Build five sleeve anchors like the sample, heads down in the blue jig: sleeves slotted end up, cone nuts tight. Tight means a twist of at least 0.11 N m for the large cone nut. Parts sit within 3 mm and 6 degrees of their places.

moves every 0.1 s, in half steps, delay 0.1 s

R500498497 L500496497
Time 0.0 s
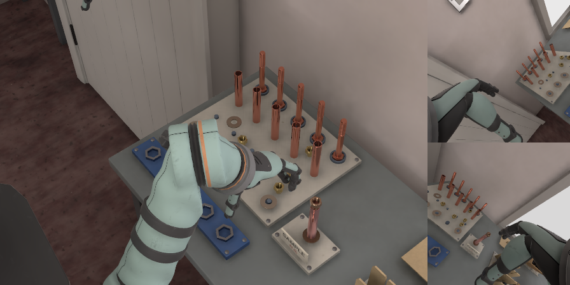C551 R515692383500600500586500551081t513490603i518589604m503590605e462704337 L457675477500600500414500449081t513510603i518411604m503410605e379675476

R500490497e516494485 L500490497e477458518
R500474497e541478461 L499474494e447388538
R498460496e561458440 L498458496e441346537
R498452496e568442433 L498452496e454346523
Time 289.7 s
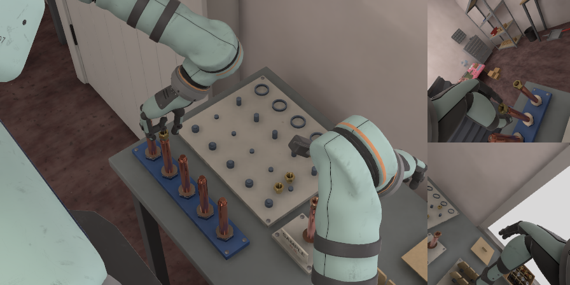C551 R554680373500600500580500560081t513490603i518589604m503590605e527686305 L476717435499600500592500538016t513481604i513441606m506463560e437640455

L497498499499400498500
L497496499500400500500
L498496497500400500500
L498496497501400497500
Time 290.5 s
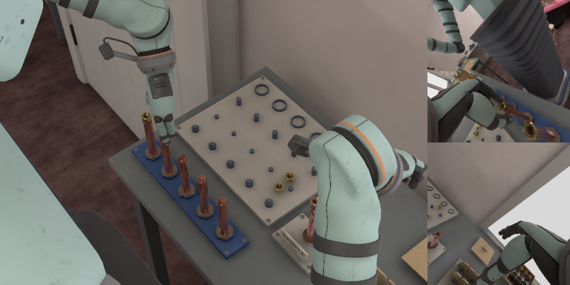C551 R554680373500600500580500560081t513490603i518589604m503590605e527686305 L476717435499600500464499593016t513481604i513441606m506464562e408638458

L498498497502402499500
L497496495501416497500
L500494491498430497500e468502493
L500496488499436498500e451546482
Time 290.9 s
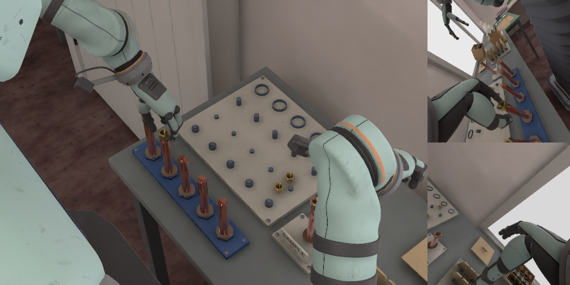C551 R554680373500600500580500560081t513490603i518589604m503590605e527686305 L476718436499600501411498546016t513481604i513441606m506464562e399630458

L501498493500424500500e439584468
L500496500502408499500
L499496503503398498500
L500494500503394498500
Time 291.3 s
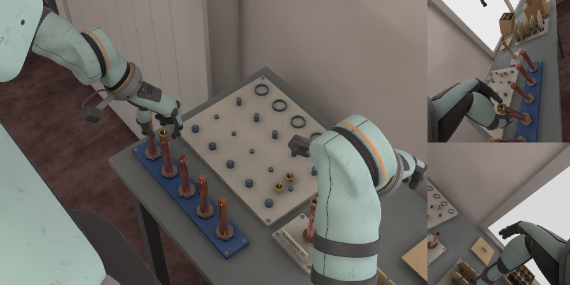C551 R554680373500600500580500560081t513490603i518589604m503590605e527686305 L476718435498600499400498490016t513481604i513441606m506464562e388644452

L502496499503394498500
L502498499504398500500
L499496498503414501500
L498496497501436502500
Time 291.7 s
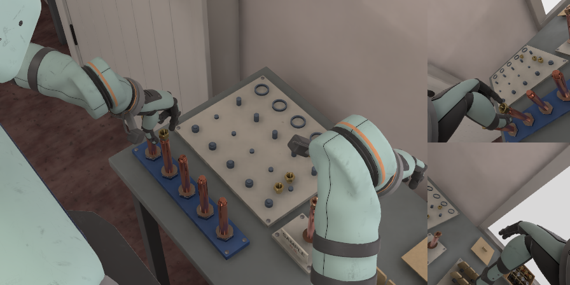C551 R554680373500600500580500560081t513490603i518589604m503590605e527686305 L476717435500600499437500423016t513481604i513441606m506464562e390667442

L497498495501458502500
L499498494503478501500
L500498496503490501500
hold
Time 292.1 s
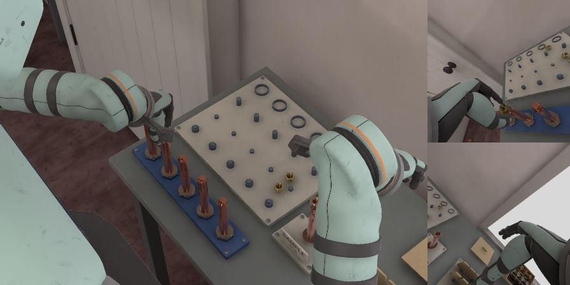C551 R554680373500600500580500560081t513490603i518589604m503590605e527686305 L476717435501600500467500406016t513481604i513441606m506464562e396680433

hold
L499498498
hold
L499498498501502502500t500495500i500506500
L499498498501504502500i500507500
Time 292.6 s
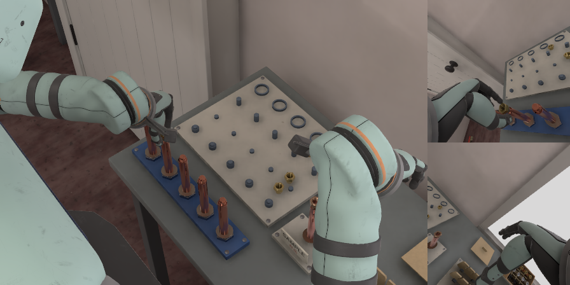C551 R554680373500600500580500560081t513490603i518589604m503590605e527686305 L476717435500600500468500405016t513481604i513441606m506464562e396681432

L501498497500508500500
L501498497500508500500t499496500i500507499
L499496498500508500500t499496500i500507500
L499496498500508500500t500498500i500502500
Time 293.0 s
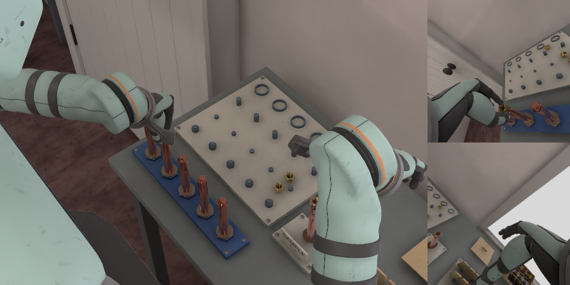C551 R554680373500600500580500560081t513490603i518589604m503590605e527686305 L476717435500600501464500407008t513476605i513448606m506464562e396679433

L499498498500508500500t501496499i501505498
L499498498500512500500t501492497i502509496m500500498
L499496498500524500500t501489496i502512495m500500497
L499496498500544500500i502511496
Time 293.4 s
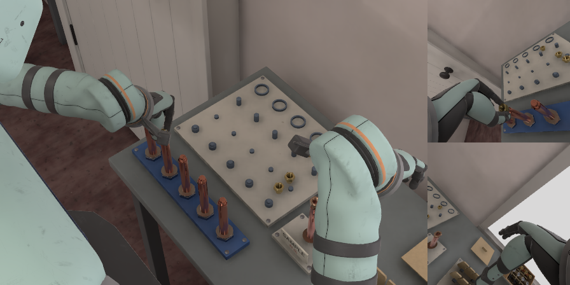C551 R554680373500600500580500560081t513490603i518589604m503590605e527686305 L476717435500600501457500410006t514475605i513450605m506463562e394677436

L499498498498566501500t500489497m500500497
L498496497498588501500m500500497e467394555
L498496497497602499500
L498498497497608499500
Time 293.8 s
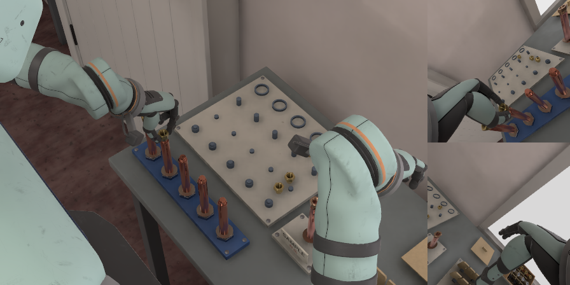C551 R554680373500600500580500560081t513490603i518589604m503590605e527686305 L476718435499600501421500439005t514475604i514450605m506463558e388661445

L498498497497604499500m500500497
L500496500497588499500
L500496500497574499500
L500496500500570500500m500500498e554436527
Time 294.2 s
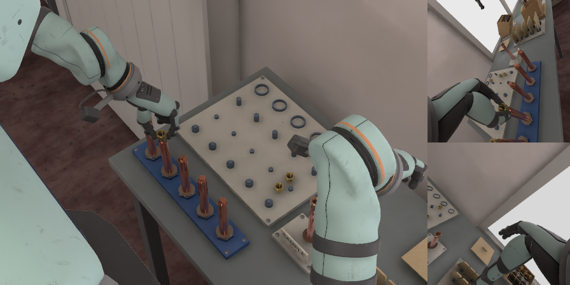C551 R554680373500600500580500560081t513490603i518589604m503590605e527686305 L476718435499600500401499510005t514475604i514450605m506463555e390640454

L501496502500568500500e544468517
L501496502500566500500e521510504
L500496496498570501500m500499499
L499496494498586501500
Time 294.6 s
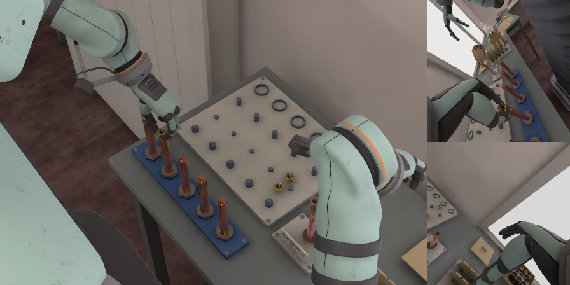C551 R554680373500600500580500560081t513490603i518589604m503590605e527686305 L476718435499600501418499557006t514475604i514450605m506463554e398634457

L500496496499600498500
L503498496499608498500
L503498496501608502500
L501496497501608502500
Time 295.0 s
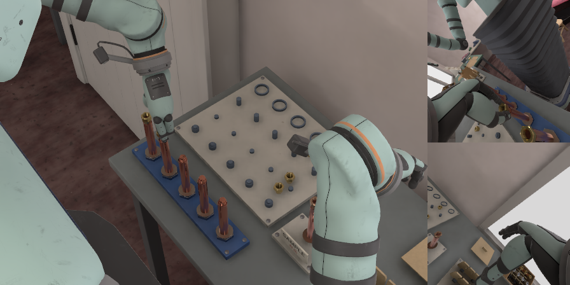C551 R554680373500600500580500560081t513490603i518589604m503590605e527686305 L476718435501600500476500597006t514475604i514450605m506462553e409641458

L499496498501608502500e587506495
L499498498503610501500
L499498498503608501500
L499498498503608501500
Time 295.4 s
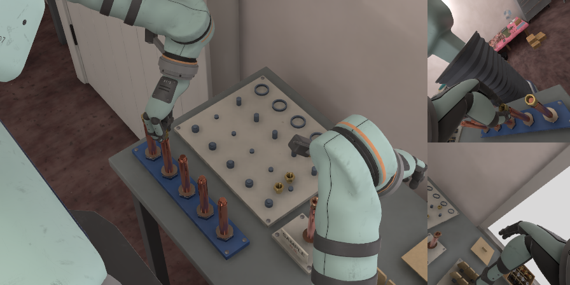C551 R554680373500600500580500560081t513490603i518589604m503590605e527686305 L476718435501600499555500583006t514475604i514450605m506462553e426643457

L501498497503610501500
L501498497503610501500e549492489
L499498498503608501500
L499498498503608501500
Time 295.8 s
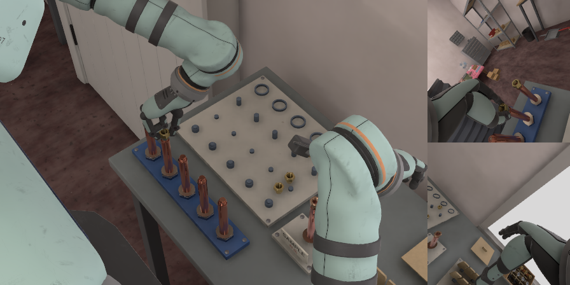C551 R554680373500600500580500560081t513490603i518589604m503590605e527686305 L476718435500600499599500516006t514475604i514450605m506462553e437643454

L499498498502608499500
L497498499502606499500
L499498498502598499500
L499498498500560500500
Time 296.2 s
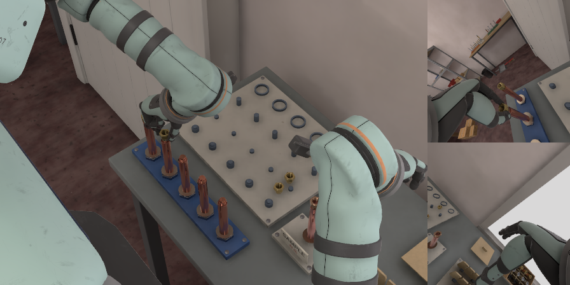C551 R554680372500600500580500560081t513490603i518589604m503590605e527686305 L476718435500600500579500438006t514475604i514450605m506462553e438645454

L499498498500520500500
hold
hold
hold
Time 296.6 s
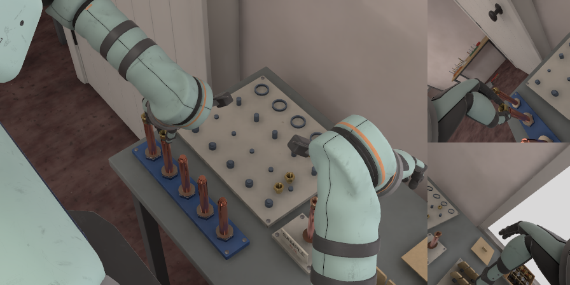C551 R554680373500600500580500560081t513490603i518589604m503590605e527686305 L476718435500600500559500419006t514475604i514450605m506462553e435647454

L498496497500498500500t500491498i501508498
L496498497500494500500t500497499i500503499
L499498498500486500500t500501500i500499500
L499496498500474500500t500502500
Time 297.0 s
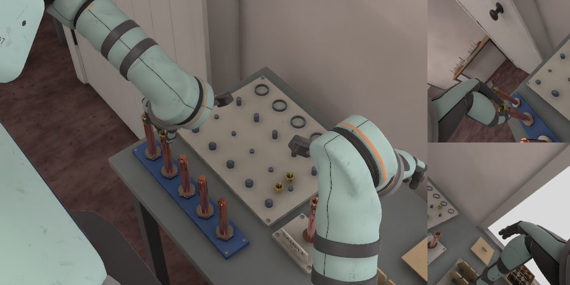C551 R554680373500600500580500560081t513490603i518589604m503590605e527686305 L476718435500600500561500421006t513475604i514449606m506462553e435647454

L499498498500452500500t500502500i500498500
L499498498500430500500t500502500i500498500
L502496499502414499500t501505500i500493500m500500501e517490497
L499496498500404500500t500505500m500501505
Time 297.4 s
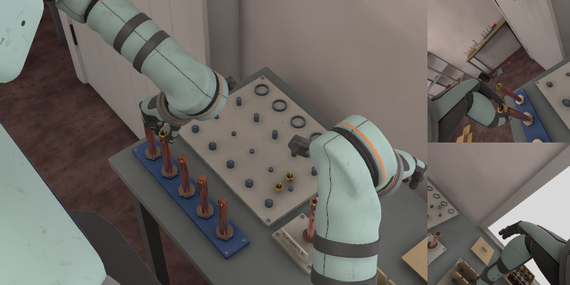C551 R554680373500600500580500560081t513490603i518589604m503590605e527686305 L476718435500600500585500447010t513477604i514447606m506462553e439644453

L499496498500400500500t500503500m500502506
L497496499500398500500t499500500i499498500m500501506
L497496499500398500500m500500505
L499496498500400500500
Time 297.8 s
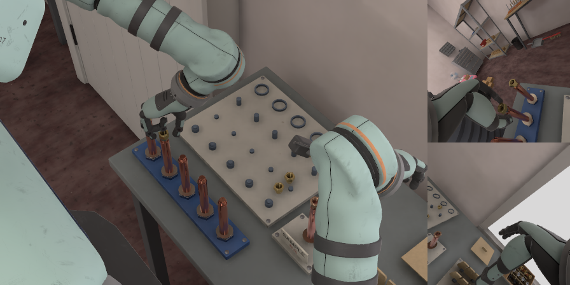C551 R554680373500600500580500560081t513490603i518589604m503590605e527686305 L476718435500600500598500520016t513481604i513441605m506464558e438642454

L499496498499400498500
L497498499499400498500m499500501
L497498499500400500500
L499498498500400500500
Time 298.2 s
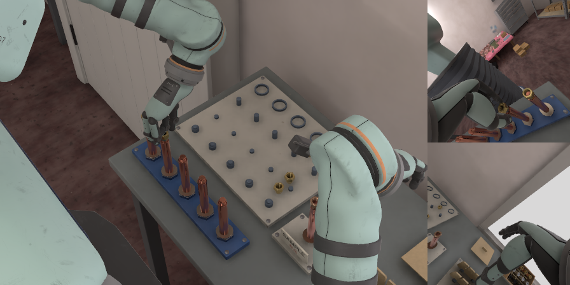C551 R554680373500600500580500560081t513490603i518589604m503590605e527686305 L476718435500600500556500583015t513480604i513441605m506464561e428642457

L498496497501400497500m500500501
L496496497501400497500
L496498497499400498500e427480500
L498498497501400497500
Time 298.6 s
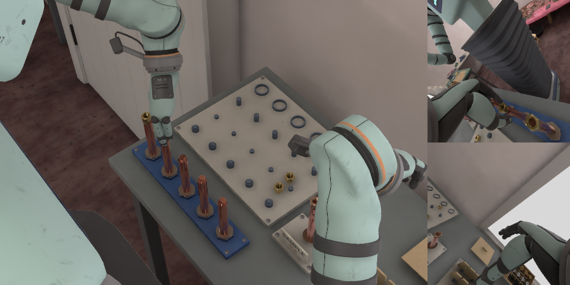C551 R554680373500600500580500560081t513490603i518589604m503590605e527686305 L476718435499600500482499598015t513480604i513441605m505464562e411640458

L498498497502400499500
L498498497502402499500
L497498495502414499500
L500494491499428498500e467506491
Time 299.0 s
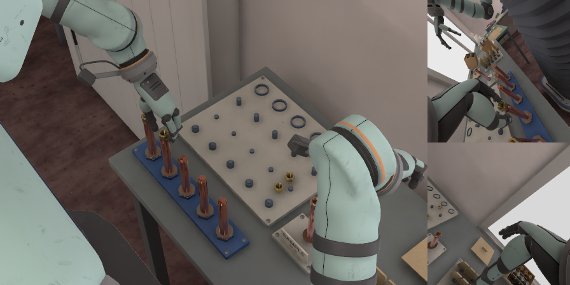C551 R554680373500600500580500560081t513490603i518589604m503590605e527686305 L476718436498600501419498558015t513480604i513441605m505464562e399633457

L501496490499432498500e449552478
L499498494502420499500e443576468
L497496499502406499500
L500496500503400498500
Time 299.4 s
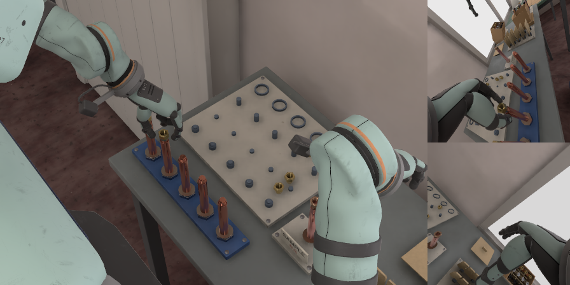C551 R554680373500600500580500560081t513490603i518589604m503590605e527686305 L476718434498600499400498506015t513480604i513441605m505464562e390641453

L502496499503398498500
L502496499503396498500
L499496498503398501500
L498496497503416501500
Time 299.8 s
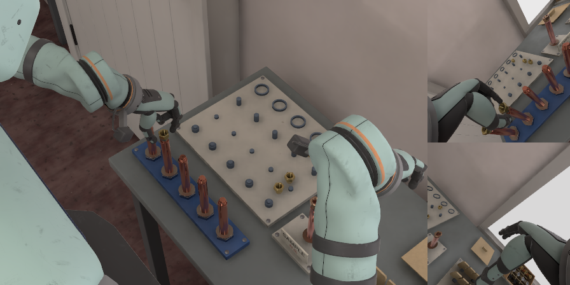C551 R554680373500600500580500560081t513490603i518589604m503590605e527686305 L476718435500600499424500435015t513480604i513441605m505464562e388662444

L500498496503438501500e539576451
L498498497501460502500
L498498497502478503500
hold
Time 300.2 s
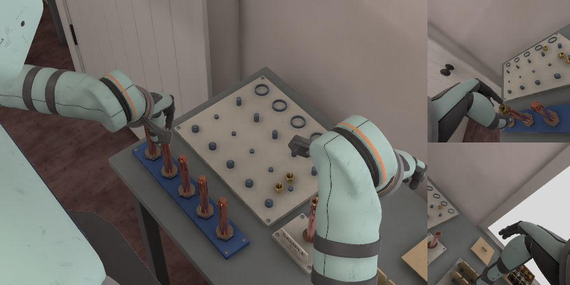C551 R554680373500600500580500560081t513490603i518589604m503590605e527686305 L476718435501600499465500407015t513480604i513441605m505464562e395679434

hold
L501496497500500500500
hold
Lt500498500i500503500
Lt500495500i500506500
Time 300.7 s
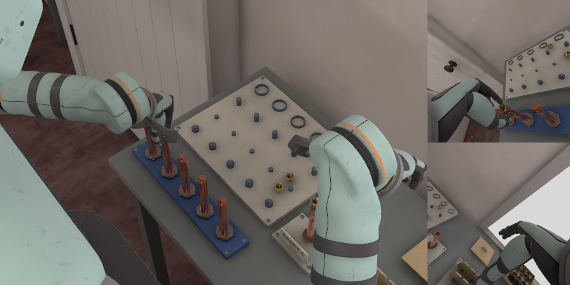C551 R554680373500600500580500560081t513490603i518589604m503590605e527686305 L476718435500600500468500405015t513480604i513441606m505464562e396681432

L499496498500502500500
L499496498500504500500t500496500i500506500
L501498497502504499500t500496500i500506500
L499498498502504499500t500496500i501506500
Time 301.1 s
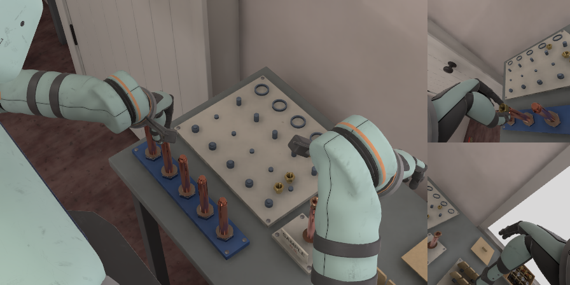C551 R554680373500600500580500560081t513490603i518589604m503590605e527686305 L476717435500600500467500406008t513476604i513447606m505464562e396680433

L499498498500504500500t500499500i500503499
L498498497500508500500t500495499i501506498m500500499
L498498497500514500500t501491497i502510496m500500497
L499498498500534500500t501489496i502511496
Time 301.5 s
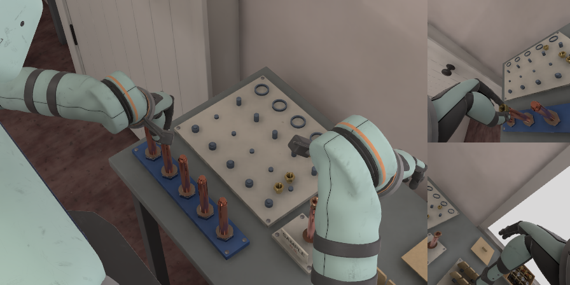C551 R554680373500600500580500560081t513490603i518589604m503590605e527686305 L476718435500600500462500408006t513475605i513449606m505464562e395679434

L500496500500556500500t501488496i502512496m500500497
L499498498498580501500m500500497
L498498497498600501500e467384560
L498498497498610501500m500500497
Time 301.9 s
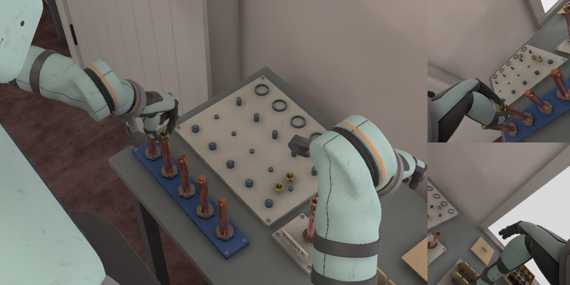C551 R554680373500600500580500560081t513490603i518589604m503590605e527686305 L476718435499600500423499436005t513474604i513450605m505463558e390665443

L498498497497610499500
L499496498497598499500
L500496500497584499500t500489497m500500498
L500498500497576499500e554424531
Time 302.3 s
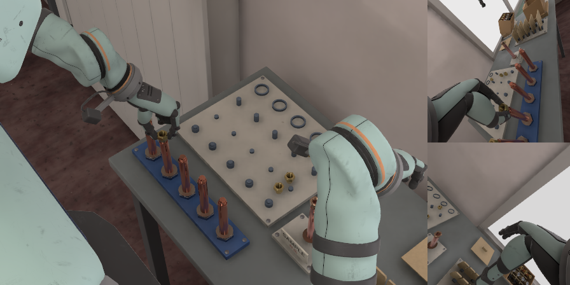C551 R554680373500600500580500560081t513490603i518589604m503590605e527686305 L476718434499600500400499508005t513474604i513450605m505463556e389643453

L498498501500570500500
L499496503502568499500m500500498e535486510
L500496500500570500500e519524501
L498498497498584501500
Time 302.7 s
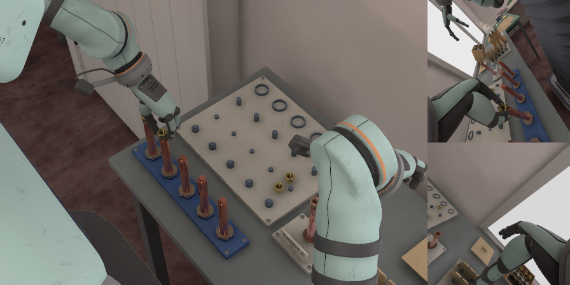C551 R554680373500600500580500560081t513490603i518589604m503590605e527686305 L476718435499600501418499558005t513475604i513450605m505463554e398632457

L500498496498600501500
L503496496498608501500
L503498496498608501500m500499499
L501498497500610500500
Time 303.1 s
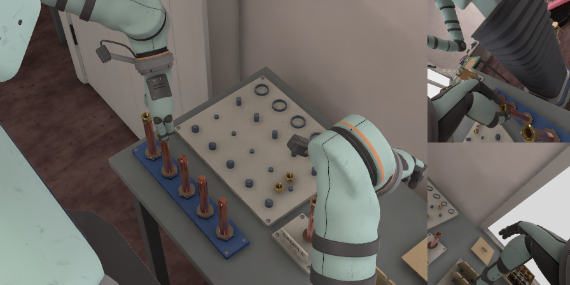C551 R554680373500600500580500560081t513490603i518589604m503590605e527686305 L476718435500600500480500598005t513475604i513450605m505463553e408640458

L501496497503610501500e589508496
L500498496503610501500
L498498497503610501500
L499498498503610501500
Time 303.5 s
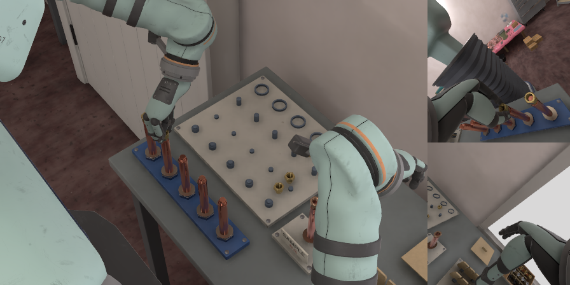C551 R554680373500600500580500560081t513490603i518589604m503590605e527686305 L476718435501600499559500581006t513475604i513450605m505462553e425643457

L500498500503610501500
L500498500503610501500e550494488
L499498498503608501500
L499498498503608501500
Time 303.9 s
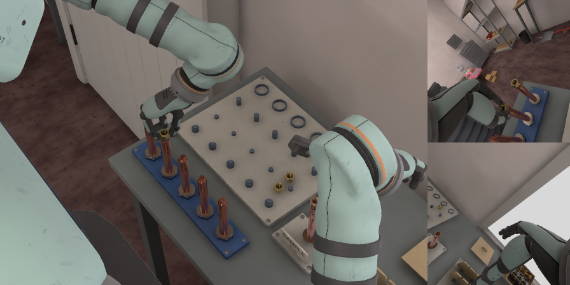C551 R554680373500600500580500560081t513490603i518589604m503590605e527686305 L476718435500600499599500511006t513475604i513450605m505462553e437643454

L499498498502610499500
L499498498502610499500
L499498498502604499500
L499498498502570499500
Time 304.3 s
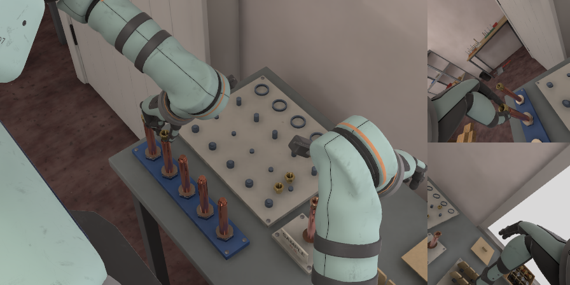C551 R554680372500600500580500560081t513490603i518589604m503590605e527686305 L476718435500600500575500434006t513475604i513450605m505462553e438645453

L499498498500526500500
L499498498500504500500
hold
Lt500490498i501510497
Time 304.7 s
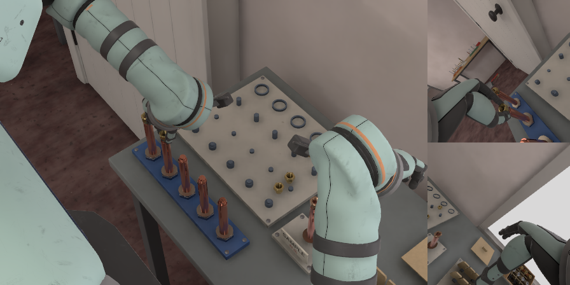C551 R554680373500600500580500560081t513490603i518589604m503590605e527686305 L476718435500600500559500419006t513475604i513450605m505462553e435647454

L498498497500498500500t500496499i500504499
L498498497500494500500t500501500i500499500
L499498498500486500500
L499498498500478500500t500502500i500498500
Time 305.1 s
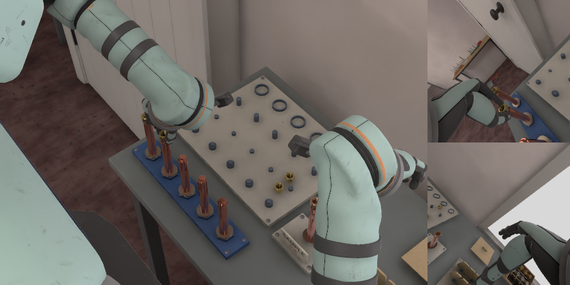C551 R554680373500600500580500560081t513490603i518589604m503590605e527686305 L476718435500600500562500421008t513476604i513449606m505462553e435647454

L500498500500458500500t500502500i500498500
L499496498500434500500t501505500i500495500m500500501
L499496498500416500500t500505500i500493500m500500502
L499496498500404500500t500503500m500501506
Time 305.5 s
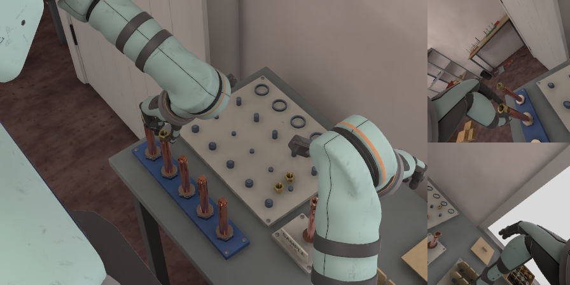C551 R554680373500600500580500560081t513490603i518589604m503590605e527686305 L476718435500600500587500451012t513479604i513445606m505462553e439644453

L499496498500400500500i500497500m500500505
L499496498500400500500m500500505
L499496498500400500500m500500505
L499496498500400500500m500501503
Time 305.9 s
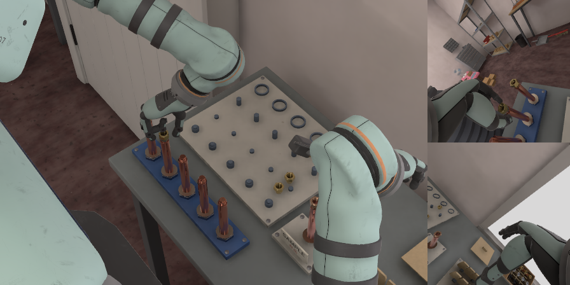C551 R554680373500600500580500560081t513490603i518589604m503590605e527686305 L476718435500600500597500525017t513481604i513441606m505463559e439641454

L497498499499400498500m500501503
L497498499501400497500
L497496499500400500500m500500501
L497496499500400500500
